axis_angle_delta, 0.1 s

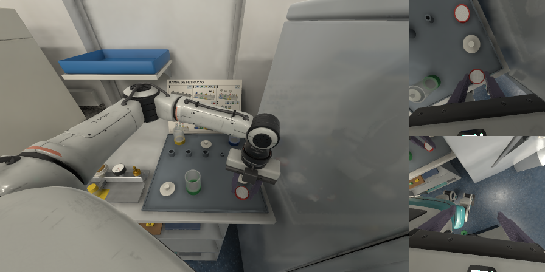R 161 -244 1179, 0 0 -100, 0 -100 0, 128. L 406 56 933, 1 0 -100, 17 -99 0, 46. Base. Head 31 40. Camera 143 44 1371, 65 40 -64, 52 -85 0

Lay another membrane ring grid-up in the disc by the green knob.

right position: 0.0 0.0 0.0
left position: -1.5 3.4 3.4; rotation: 0.13 0.28 0.95 1.8; gripper: 3.6
base: 0.0 0.0 0.0
